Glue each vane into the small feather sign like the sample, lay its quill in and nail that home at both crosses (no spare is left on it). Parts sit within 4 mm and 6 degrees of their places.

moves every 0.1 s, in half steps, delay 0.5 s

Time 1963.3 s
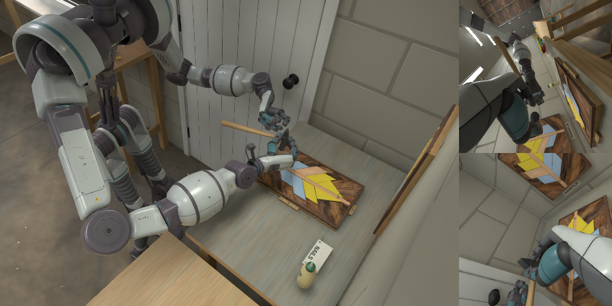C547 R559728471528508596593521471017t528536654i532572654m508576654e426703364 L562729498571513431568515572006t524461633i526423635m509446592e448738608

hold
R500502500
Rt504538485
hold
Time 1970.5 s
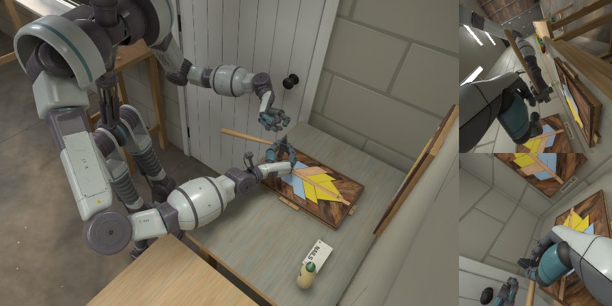C547 R560728471529507596594517471017t531536654i534572654m509575654e424707366 L563729498571513431568515572006t524461633i526423635m509446592e448738608

R498482492497500503500e502478485
R496466480489502505500e504458470
R495462464478504509500e505432455
R492474452470504513500e507412446
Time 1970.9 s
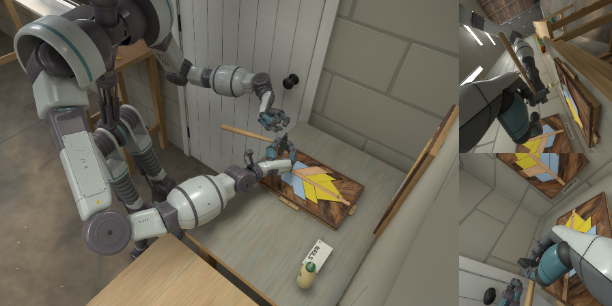C547 R560727471529507596594517471017t532536654i534572654m509575654e424706366 L563729498571513431568515572006t524461633i526423635m509446592e448738608

R492476444467504516500t502537485i498480492m499486493e511400445
R492480444465504517500e512396450
R494484445465504517500e513402459
R495484447467504514500e513406467
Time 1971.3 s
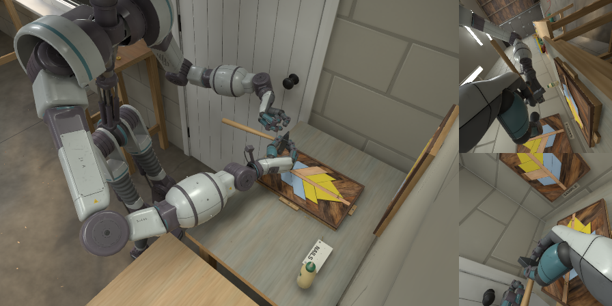C547 R559722467530516594593518467015t535537653i532573654m509572654e425699360 L563729498571513431568515572006t524461633i526423635m509446592e448738608

R492492446467504514500t502536485i497481492m499487493e513414473
R493496448465504515500e513424480
R495500447465504517500t501535486e514432485
R493500450465504517500e516440491
